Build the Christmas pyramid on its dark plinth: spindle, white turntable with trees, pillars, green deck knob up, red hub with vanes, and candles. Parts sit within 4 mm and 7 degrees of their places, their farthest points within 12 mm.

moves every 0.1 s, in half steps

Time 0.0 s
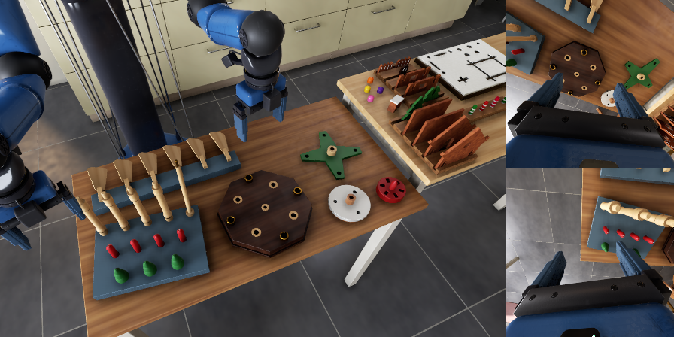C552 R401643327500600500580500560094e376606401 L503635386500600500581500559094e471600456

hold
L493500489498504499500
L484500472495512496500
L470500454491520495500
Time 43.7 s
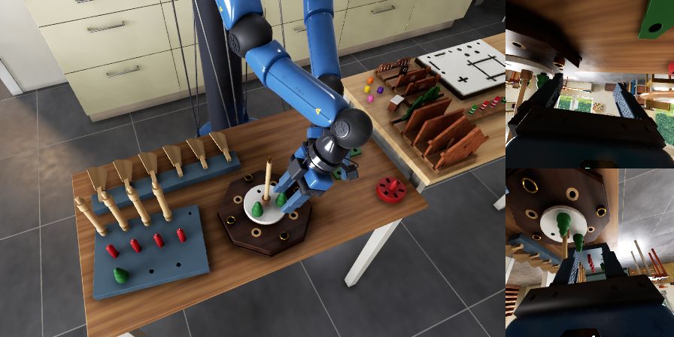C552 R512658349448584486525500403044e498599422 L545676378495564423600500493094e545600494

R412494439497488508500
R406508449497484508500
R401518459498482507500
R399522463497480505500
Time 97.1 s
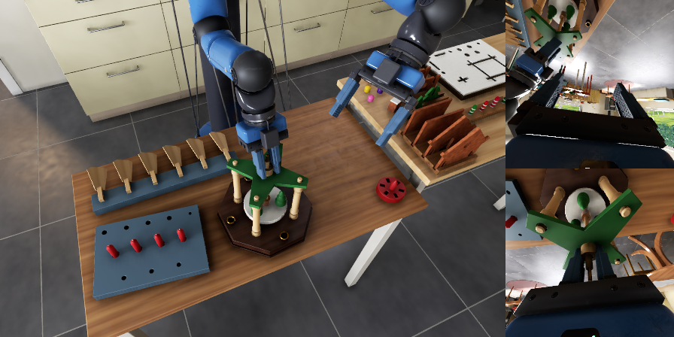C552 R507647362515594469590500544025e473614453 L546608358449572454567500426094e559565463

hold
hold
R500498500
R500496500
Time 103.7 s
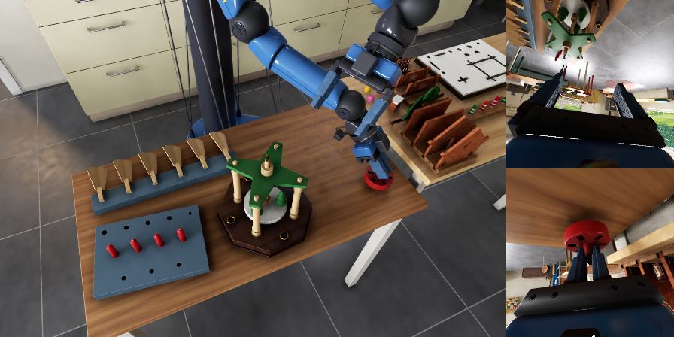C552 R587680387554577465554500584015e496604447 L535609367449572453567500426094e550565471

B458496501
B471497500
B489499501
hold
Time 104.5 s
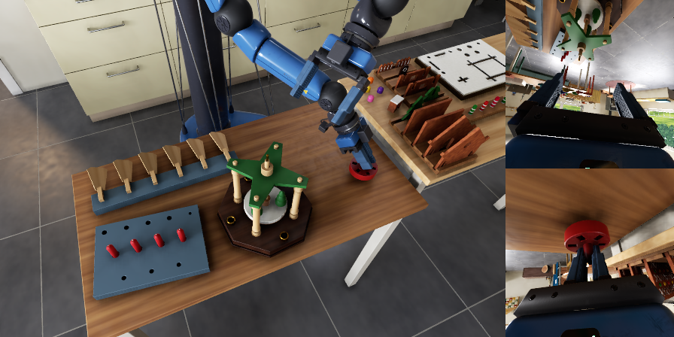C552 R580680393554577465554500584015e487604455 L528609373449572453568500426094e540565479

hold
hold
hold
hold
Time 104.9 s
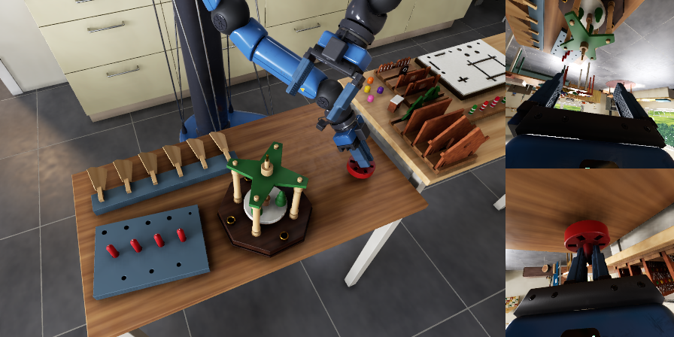C552 R579680394554577465554500584015e486604455 L527609374449572453568500426094e540565479

R482500513
R457496529
R436498545500496500500
R423498555
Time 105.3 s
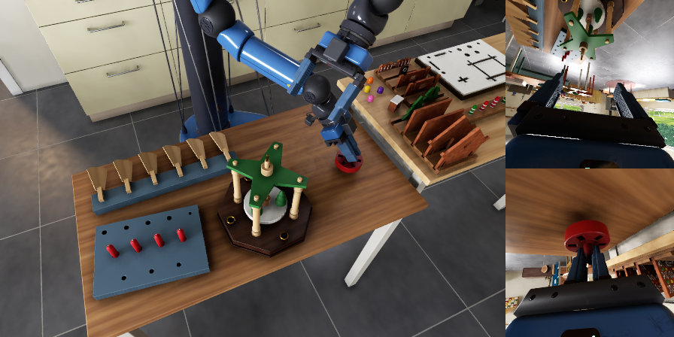C552 R569680401554577466553500585015e476609461 L527608374449572453568500426094e540565479

R417502560500494500500
R416504562500492500500
R413506561500492500500
R413508564499492498500
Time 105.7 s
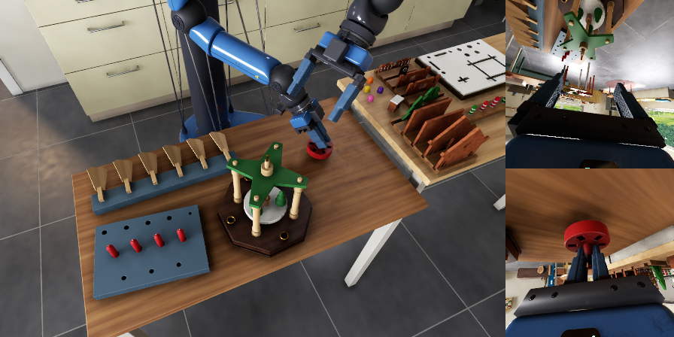C552 R550681415556577469548500588015e456614475 L527609373449572453568500426094e540565479

R413508564499492498500
R414510563500492500500
R422512559500494500500
R431512554500496500500
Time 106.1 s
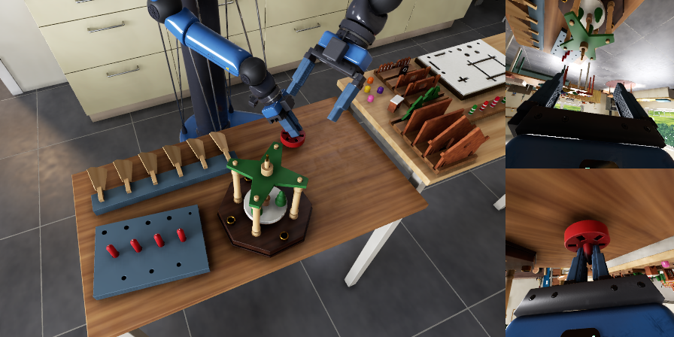C552 R531683428558577472543501590015e438613488 L527608374449572453568500426094e540565479

R447508540
R464506526500498500500
R482504513
hold
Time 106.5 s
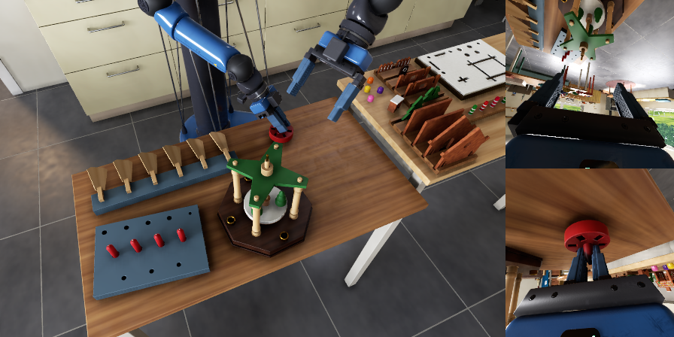C552 R525684433558577472542501591015e430611493 L527608374449572453568500426094e540565479

hold
R500506500
R500512500
R501514502
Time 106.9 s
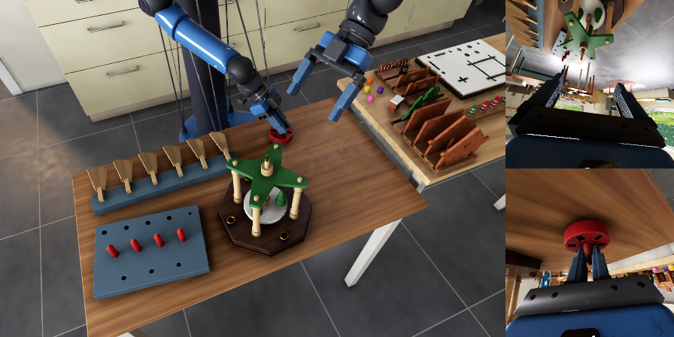C552 R525686433558577472542501591015e430611493 L527608374449572453568500426094e540565479

R501512502500500500513
R500506500
hold
hold
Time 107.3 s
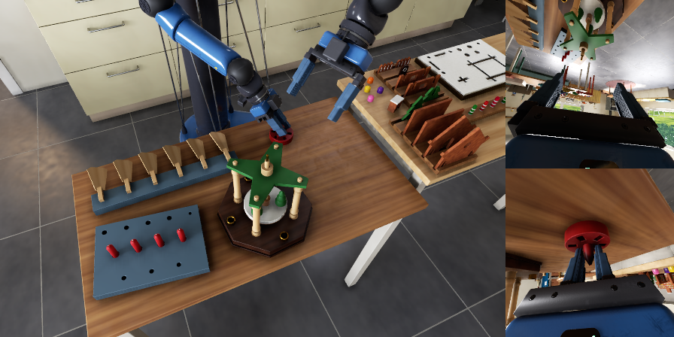C552 R525687433558577473542500591027e431611493 L527608374449572453568500426094e540565479

hold
hold
R498496501
R487482506
R472468511501502502506
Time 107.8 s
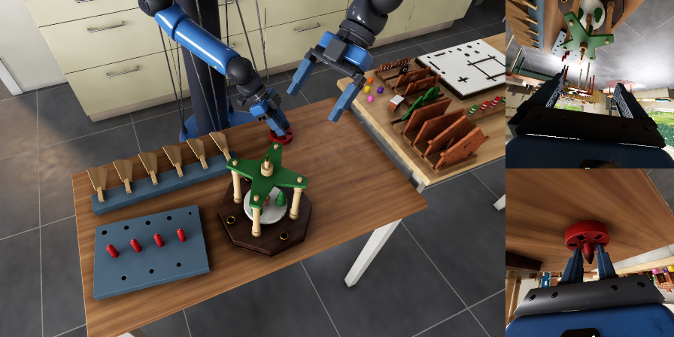C552 R524686434558577473542501591028e430611494 L527608373449572453568500426094e540565479

R462462508504508505500
R457460502505516509500
R447464487509528516500
R436472471515538524500
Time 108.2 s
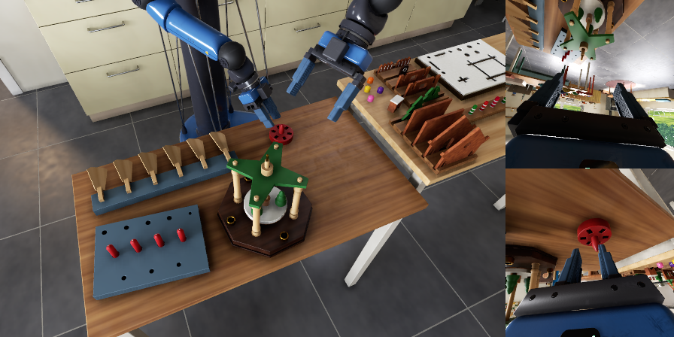C552 R514677434548582469553500585034e424608499 L527608374449572453568500426094e540565479

R423482453523544530500
R413490438530546535500
R413498429534544534500
R419504427536542530500
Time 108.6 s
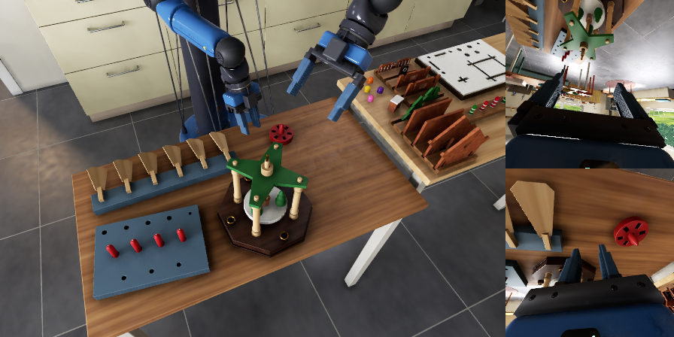C552 R496675421518596478578500563034e436612497 L527608374449572453568500426094e540565479

R429506432534540524500
R439506441530536516500
R455506457523526512500
R471504472515518508500
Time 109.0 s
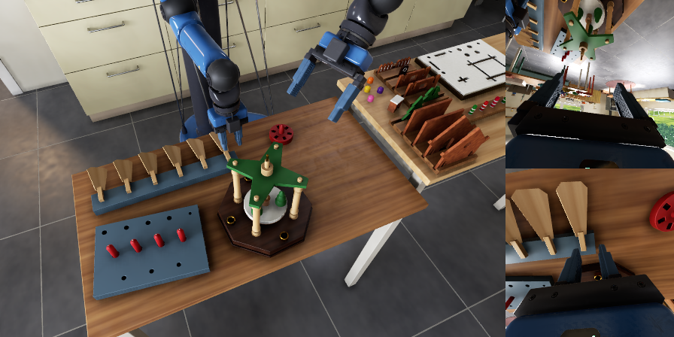C552 R482676409502600497591499540034e448614483 L527609373449572453568500426094e540565479

R485502486
R496500495501502502500
hold
hold
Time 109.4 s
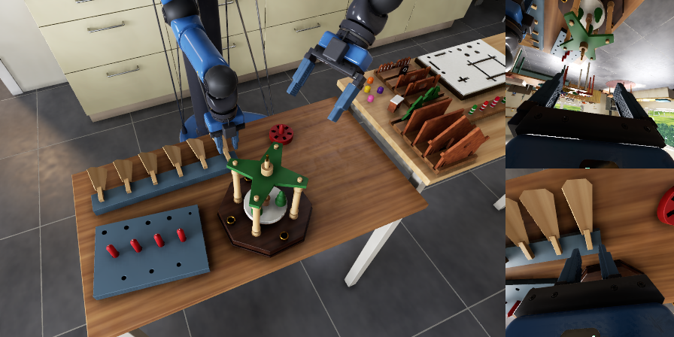C552 R480677407500600500593500537034e449614481 L527608374449572453568500426094e540565479

R500514497
R500530497
R499538498
R499538498
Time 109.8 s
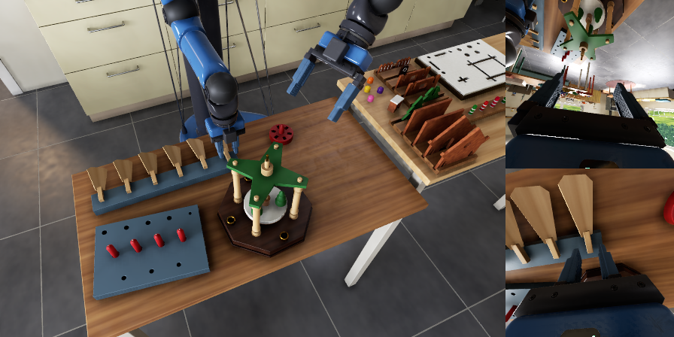C552 R480682407500600500593500537034e450615480 L527608374449572453568500426094e540565479

R499532498
R500524500500500500466
R500512500
hold
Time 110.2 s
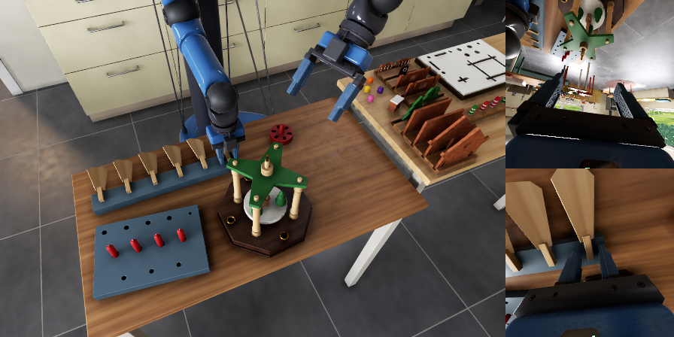C552 R480688407500600501593500537034e450615479 L527608374449572453568500426094e540565479

hold
hold
R501500502
hold
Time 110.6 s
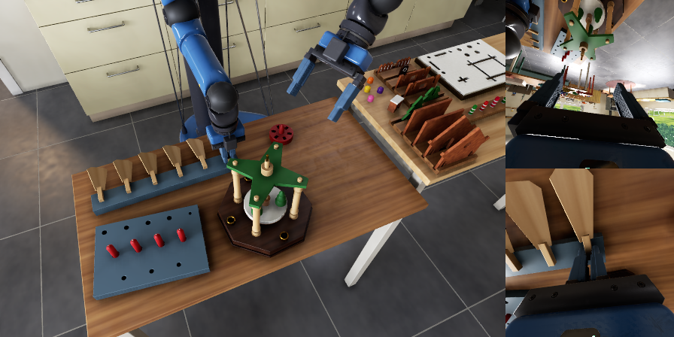C552 R480688406500600500593500537011e450615479 L527608374449572453568500426094e540565479

hold
R500498500
R500492500
R500482500
R498472501
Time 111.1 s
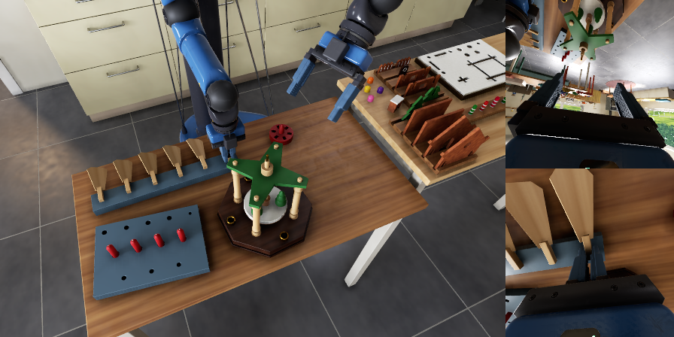C552 R480686406500600500593500537011e450615479 L527608374449572453568500426094e540565479

R500462503
R503454503500502500500
R507450508500506500500
R517456520500512500500
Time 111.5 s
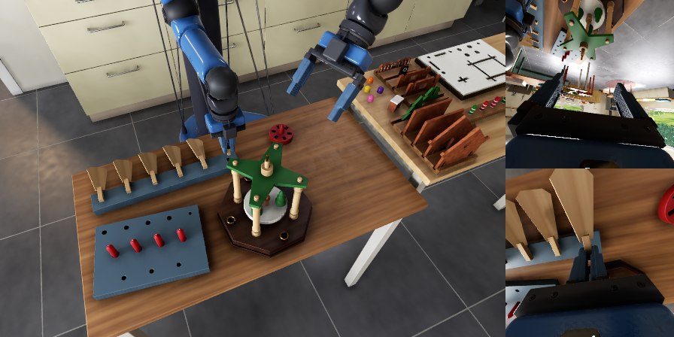C552 R481676407500600500594500535011e449614481 L527608374449572453568500426094e540565479

R529464533501520502500
R544470549501534502500
R558476558500544500500
R567486566502552499500
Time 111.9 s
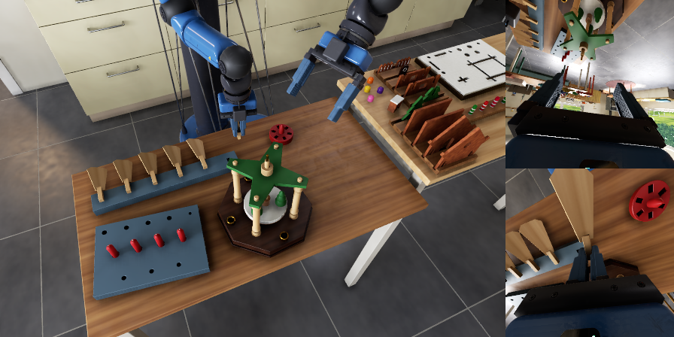C552 R490669417499600500599501511011e447614484 L527608374449572453568500426094e540565479

R573496569504556499500
R576506567504558499500
R579514561502560499500
R582522556502558499500
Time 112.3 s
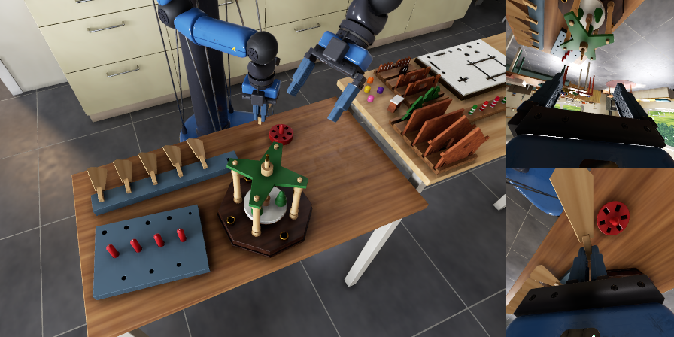C552 R507670432499600502595501468011e446614482 L527608374449572453568500426094e540565479

R581530549502554499500
R574538534502544499500
R561542519502534499500
R544538505502522499500
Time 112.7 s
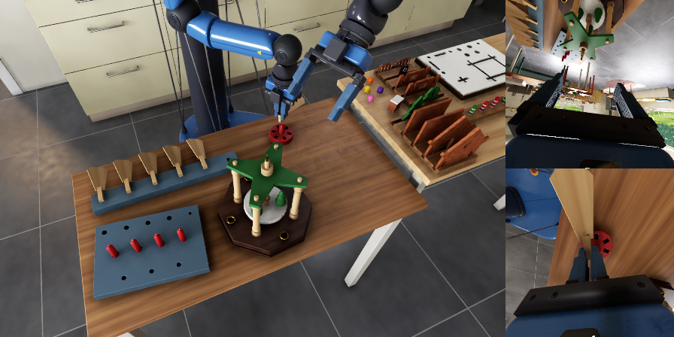C552 R523678440500600503578502438011e453614477 L527608374449572453568500426094e540565479

R528528499499512498500
R514514498499506498500
hold
hold
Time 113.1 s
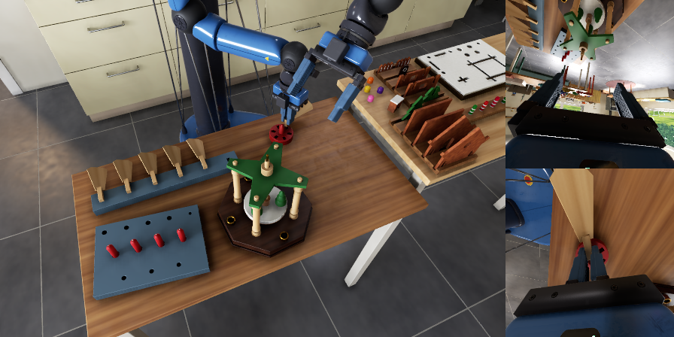C552 R526682440501600502574501433011e456614476 L527608374449572453568500426094e540565479

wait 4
R498498501
hold
hold
hold
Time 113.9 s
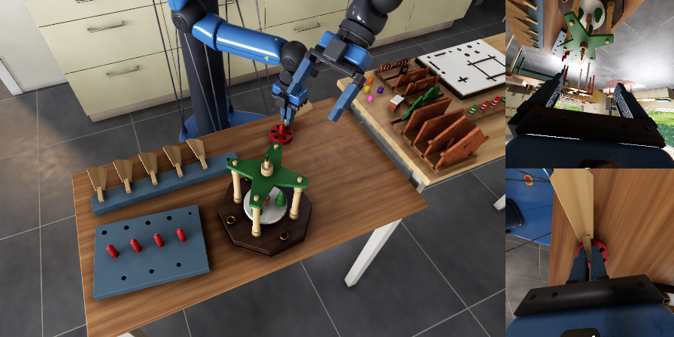C552 R526682440501600502575501433011e456614476 L527608374449572453568500426094e540565479

R499514498
R499526498
R499524498
R500516500
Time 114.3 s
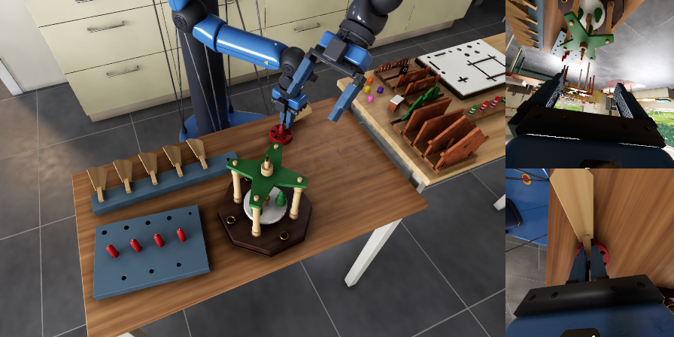C552 R526686439501600502575501433011e456614476 L527608374449572453568500426094e540565479

R498510501
R498504501
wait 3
R500500500500500500510
hold
hold
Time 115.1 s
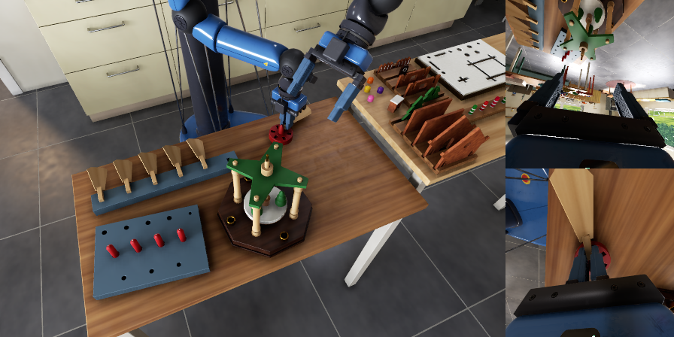C552 R526687439501600502575501433011e456614476 L527608374449572453568500426094e540565479

hold
hold
hold
R500496500
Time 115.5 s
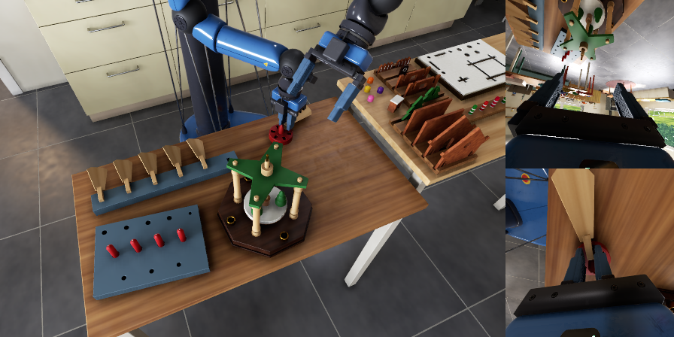C552 R526687439501600502575501433021e456614476 L527608374449572453568500426094e540565479

R501486502498500501500
R500478503495500504500
R500482503
R500494500
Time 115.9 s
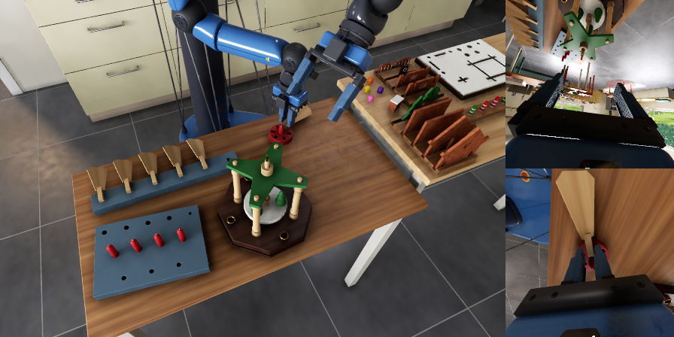C552 R526684440499600500574501433021e456614476 L527608374449572453568500426094e540565479

hold
R500500500499500498479
hold
R500498500500500500500
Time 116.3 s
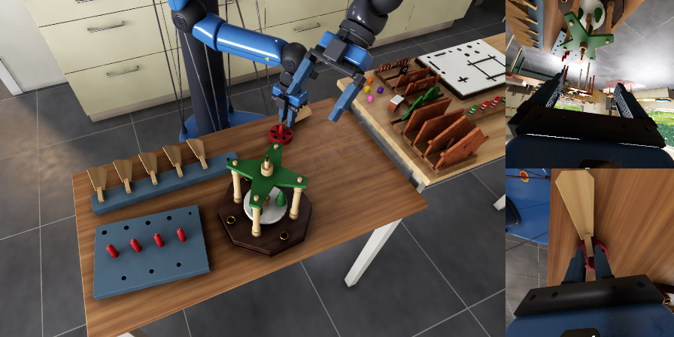C552 R526684440500600500574500433020e456614476 L527608374449572453568500426094e540565479

hold
hold
R498500501
R498502501
